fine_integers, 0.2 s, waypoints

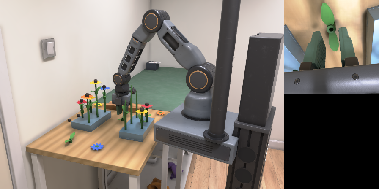R 474 8 50, 0 0 -100, -99 -15 0, 24. Base. Camera -246 964 544, 50 -81 -31, -85 -53 1
47378,832,5012,23853,-20407,35,2418,0,0,0

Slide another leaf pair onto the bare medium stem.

47436,799,2990,23858,-20402,41,2418,7,0,14
